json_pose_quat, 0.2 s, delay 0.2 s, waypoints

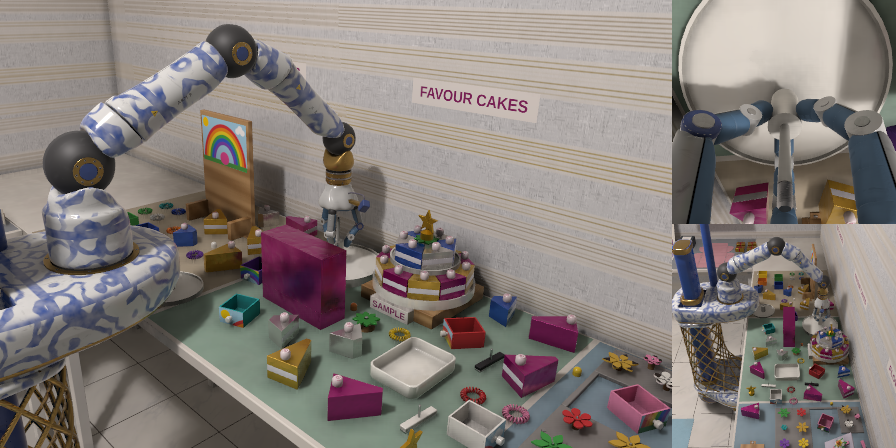R 605 -84 846, 0 -1 -100, -81 58 -1, 23, tips 0 -19 146, 18 10 146, -16 9 146. Base. Camera -324 -982 1391, 67 65 -36, 70 -71 2
{"arm": {"position": [0.605, -0.084, 0.846], "rotation": [0.003, 0.457, -0.889, 0.007], "gripper": 0.023, "thumb": [0.000, -0.019, 0.146], "index": [0.018, 0.010, 0.146], "middle": [-0.016, 0.009, 0.146]}, "base": [0.000, 0.000, 0.000]}

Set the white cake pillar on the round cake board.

{"arm": {"position": [0.604, -0.084, 0.842], "rotation": [-0.003, 0.457, -0.889, 0.002], "gripper": 0.008, "thumb": [0.000, -0.012, 0.143], "index": [0.008, 0.004, 0.142], "middle": [-0.007, 0.004, 0.142]}}
